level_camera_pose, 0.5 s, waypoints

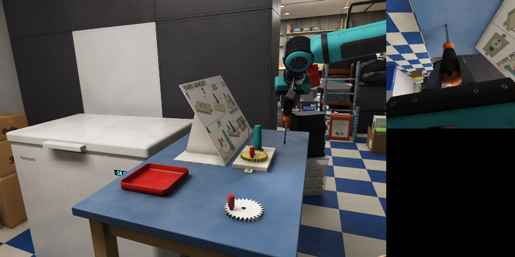R 340 182 986, 9 80 60, -99 0 15, 32. Camera 347, -1 25 97, 100 5 0
R585546497509580560401500515032

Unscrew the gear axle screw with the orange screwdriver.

R583541495502598518401499516029
